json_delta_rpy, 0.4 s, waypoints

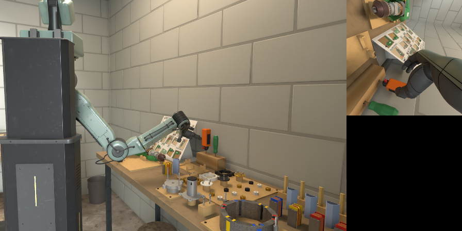R 379 -654 177, 43 -77 -48, 88 48 0, 63, tips 19 15 149, 30 97 150, 8 97 150, -13 48 80. Base. Camera -1029 -437 431, 99 -6 -9, -6 -100 1

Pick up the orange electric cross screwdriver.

{"arm": {"position": {"x": -1.1, "y": -5.5, "z": 2.0}, "rotation": {"roll": -0.7, "pitch": 0.0, "yaw": 0.6}, "thumb": {"thumb_x": -0.4, "thumb_y": 0.3, "thumb_z": 0.0}, "index": {"index_x": 0.0, "index_y": 0.4, "index_z": 0.0}, "middle": {"middle_x": 0.0, "middle_y": 0.2, "middle_z": -0.1}, "ring": {"ring_x": 0.0, "ring_y": 0.0, "ring_z": 0.1}}}
